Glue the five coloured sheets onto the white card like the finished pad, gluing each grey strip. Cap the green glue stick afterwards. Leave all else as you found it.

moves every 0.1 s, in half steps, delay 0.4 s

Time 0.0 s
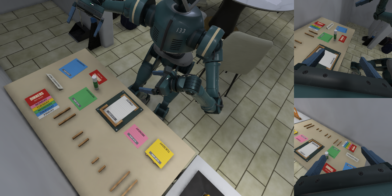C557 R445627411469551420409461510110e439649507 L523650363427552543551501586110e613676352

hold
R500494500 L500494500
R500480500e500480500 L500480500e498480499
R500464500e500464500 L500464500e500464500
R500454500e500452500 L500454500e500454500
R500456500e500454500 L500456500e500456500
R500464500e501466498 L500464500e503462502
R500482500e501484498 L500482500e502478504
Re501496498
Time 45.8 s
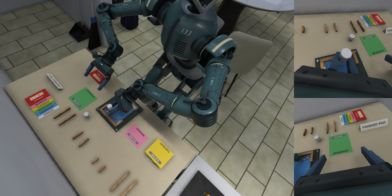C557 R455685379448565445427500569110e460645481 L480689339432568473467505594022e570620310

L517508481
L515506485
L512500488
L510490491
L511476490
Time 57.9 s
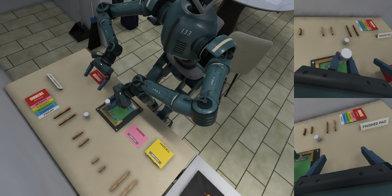C557 R455685379449567446427500569110e460644481 L477683343429566475466499594022e568619311

L497516503492500492500
L497518503
L499520502497500497500
L500518500
L500514500
L503510497
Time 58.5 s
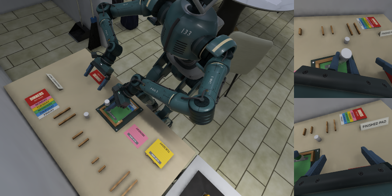C557 R455685379449567446427500569110e460644481 L476685343432568473466504594022e566618312

L508508492
L512510488
L518510484
L521510481
L519510480
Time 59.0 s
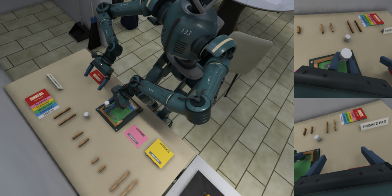C557 R455685379449567446427500569110e460644481 L476688344433568472466506594022e564620313

L519510480
L519510480
L519510480
L519510480
L521510481
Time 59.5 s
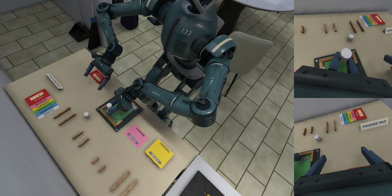C557 R455685379449567446427500569110e460644481 L479688340432568472467505594022e569620310

L519508480
L516506483
L513502486
L508492491
L506480496
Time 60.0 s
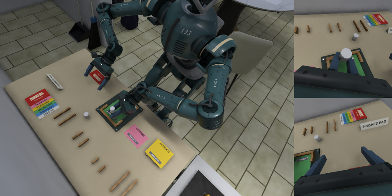C557 R455685379449567446427500569110e460644481 L484688336432568472467505594022e575620308

L507468494
L513466486
L527470472e540474493
L539472460
L546476454
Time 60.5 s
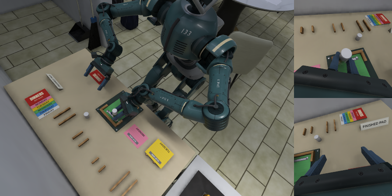C557 R455685379449567446427500569110e460644481 L486687333433569472466506594022e578618307

L545480456
L534484467
L521490476
L509496489
hold
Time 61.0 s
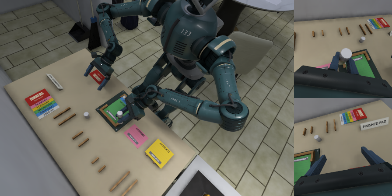C557 R455685379449567446427500569110e460645481 L494679325433569472466506594022e591613305

L500500500
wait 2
B499503500
B498508500
B496513500
B494518500
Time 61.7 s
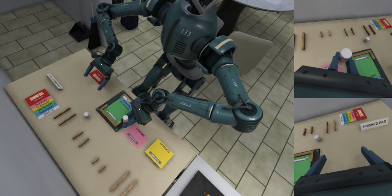C557 R455685379449567446427500569110e460645481 L500676320433569472466506594022e600612304

B493522501
B492526501
B491530501
B490533500
B489535500
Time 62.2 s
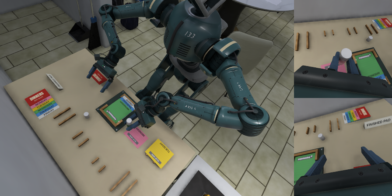C557 R460685375449567446427501569110e464645478 L505676316433569472466506594022e604612301

B489536500
B489536501
B489537501
B489536501
B489534500
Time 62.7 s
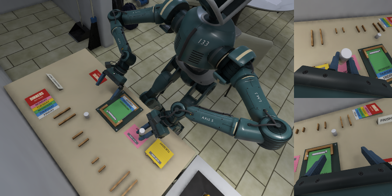C557 R474685364449567446427500569110e478645467 L519676305433569472466506594022e618612291

B490532500
B491529500
B492525501
L500500500 B494521501
B495517500
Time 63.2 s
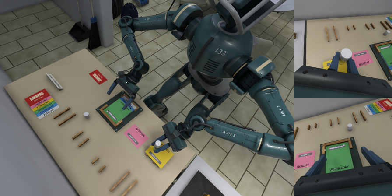C557 R491685352449567446427500568110e494645454 L536676293433569472466506594022e634612279

B496512500
B498506500
hold
hold
hold
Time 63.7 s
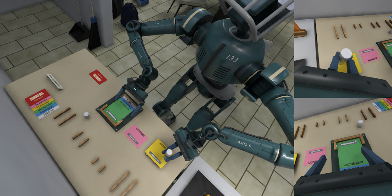C557 R501685344449567446427500568110e505645446 L546676285433569472466506594022e646612271

hold
R512500488 L506494485502500501500
R525500472 L512488468503500503500
R543500451 L520480443505500504500
R558500433 L525474428505502504500
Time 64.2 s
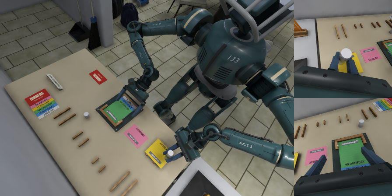C557 R501685343450567446427500568110e506645445 L547676285433569472466506594022e647612270

R567500422 L523472432504502506500
R573500418 L520478445504500506500
R573500418 L512486468
R573500418 L506494487e513512501
R573500418
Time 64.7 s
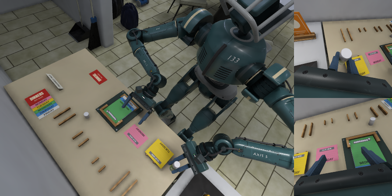C557 R512685332450567446427500568110e507648433 L551671272431568474466501594022e657612270

R573500418
R570504424
R563508431499500502500
R552514442
R542520455500500500500
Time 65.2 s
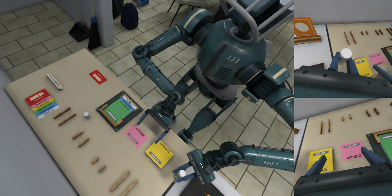C557 R532685310449567446427500568110e516651405 L553669266430567475466500594022e664614271

R528520471
R516514483
L500500500
R501502498
R500500500
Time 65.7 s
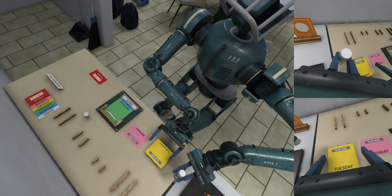C557 R546689294449567446427500569110e531652387 L553669266430567475466500594022e664613271

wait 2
R498504499
R496510500
R494516499498500499500
R494518499
R496518498
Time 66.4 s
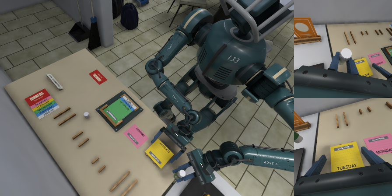C557 R547690292449567446427500569110e533653385 L553669266430567475466500594022e664614271

R500514500
R502510501
hold
R500502500
R500500500500500500497
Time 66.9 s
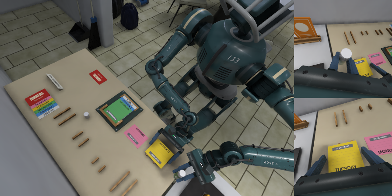C557 R546694292449567446427501569110e533654386 L553669266430567475466500594022e664614271

hold
R500500500500500500497
hold
R500500500500500500497
hold
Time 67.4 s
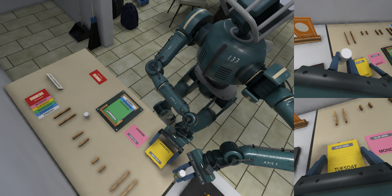C557 R546695292449567446427501569107e534655386 L553669266430567475466500594022e664614271

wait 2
R498492499 L509492508
R497480501 L522482520
R491466511 L535470535
R479460523 L542464543
R461464540 L538468538
R445472555 L526476526
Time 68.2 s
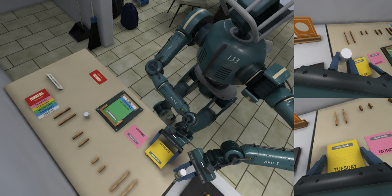C557 R546694292449567446427501569104e533655386 L555668267430567475466499594022e665614271

R434486565 L511488514
R427494571
R426498575
R425500576
R425500576
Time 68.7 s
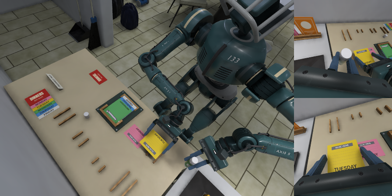C557 R537685302449567445427501569104e524651393 L563660276430566475466500594022e675615274

R425500576
R425500576
R428500575
R433506569
R440512563503502499500
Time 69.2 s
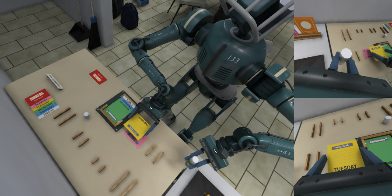C557 R516685322449567445427501568104e511650417 L563660276430566475466500594022e675615275

R450518550
R462522538
R475522526
R486516518
R492508508
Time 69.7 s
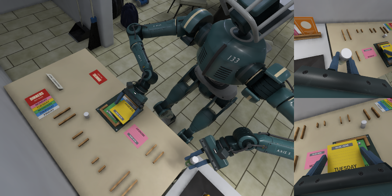C557 R498687341449567446428500569104e506646442 L563660276430566475466500594022e675615274

hold
hold
hold
R500500500
hold
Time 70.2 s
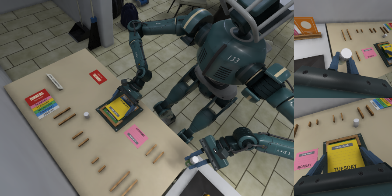C557 R493691346449567446428500569104e506646449 L563660276430567475466500594022e675615274

hold
R500504500
R499506502500498500500
R499510502
R498514504
R498516499
R498514499
R499510497
R498508499
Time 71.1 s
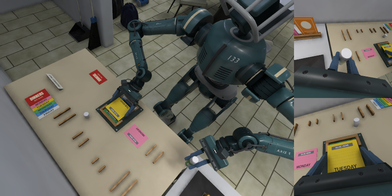C557 R493692346450567446427500569104e507646449 L563660276430566475466500594022e675615274

R498506499
R500504500
hold
hold
hold
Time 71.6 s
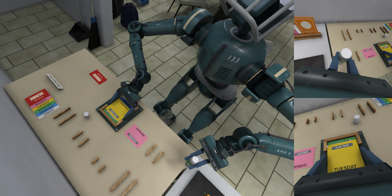C557 R493695346450567446427500569104e507647449 L563660276430566475466500594022e675615274

R500504500500500500506
hold
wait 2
R500500500
hold
hold
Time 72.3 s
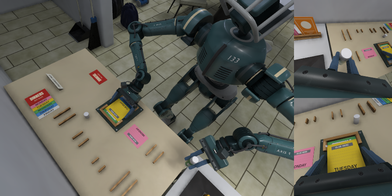C557 R493696346449567446427500569110e507648449 L563660276430567475466500594022e675615274

R500492500 L489502510500502500500
R499482502 L473506521500506500500
R493468510 L452512536500510500500
R488458523 L434514550500512500500e418474482
R477460542 L424516558500512500500e400474484
R466470562 L420516563500514500500e397480490
R458482576 L419518565500516500500
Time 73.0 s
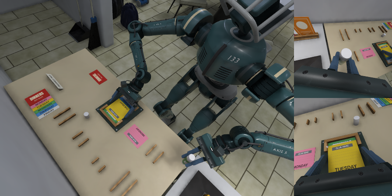C557 R492693346449567446427500568110e507647449 L560661279429567477469500595022e672614273

R453490582 L420516563500516500500
R452496584 L421518561500514500500
R457498579 L420518563500514500500
R466500562 L420518563499514502500
R477500542 L420516563501514503500
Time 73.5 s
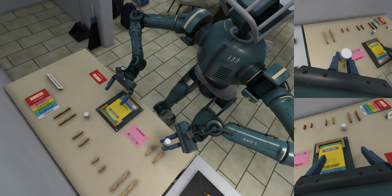C557 R484685361449567446427500569110e508640463 L539666295427567487482500598022e646609270

R489502521 L421518561502516501500
R497502507 L421518561500516500500
L421516561500514500500
L422516564500514500500
L420516563500516500500
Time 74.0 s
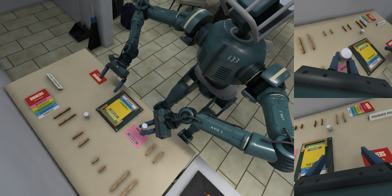C557 R475685377449567446427500569110e515634480 L517671312426567497495499600022e620610275

L421518561499516502500
L424518558499514502500
L429518556500512500500
L439520550500508500500
L451520537500506500500e460516552
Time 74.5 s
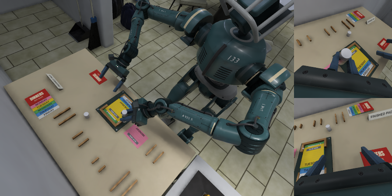C557 R475685378449567446427500569110e515633481 L495676329426567507509499600022e598613287

L468516523
R500500500 L484508512
L494506504
L498502499
hold
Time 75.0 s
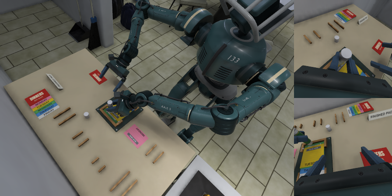C557 R475685378449567446427500569110e515633480 L479681343427567514518499598022e583618303

hold
hold
R510502491500500500497 L510496487500494500500
R525504478 L523494473500486500500
R545506463500500500497 L540490454500478500500
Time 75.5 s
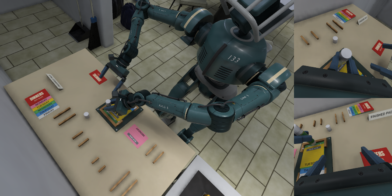C557 R475685378449567446427500569110e515633480 L477682344427567514518499598022e581619306

R557510451 L554488441500470500500
R567512442500500500497 L564484430500462500500
R571512437501500498500 L569484428500460500500
R570512441501500498497 L568486429500462500500
R562510449 L562488433500464500500
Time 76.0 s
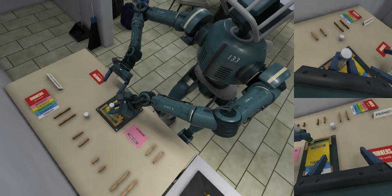C557 R481686372449567446427500569104e514635477 L484681337426567505506499600022e585617301

R545508461501500498497 L548490449501472498500
R528506475 L532494466499482497500
R513504490500500500497 L516498483
R503502497 L504500495500496500500
R500500500500500500497
